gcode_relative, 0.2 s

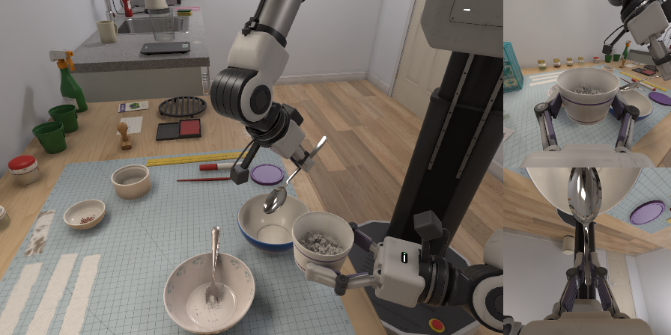R 545 -222 174, -62 18 -77, -27 -96 -1, 9. L 702 -108 152, 25 -97 0, -97 -25 0, 76. Camera 1016 3 514, -66 -49 -57, -59 81 -1

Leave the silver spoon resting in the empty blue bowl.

T1 G91 G1 X-0.9 Y0.1 Z-0.7 A0.0 B0.0 C0.0 S0.3
T2 G91 G1 X0.3 Y-0.8 Z0.1 A0.0 B0.0 C0.0 S65.0
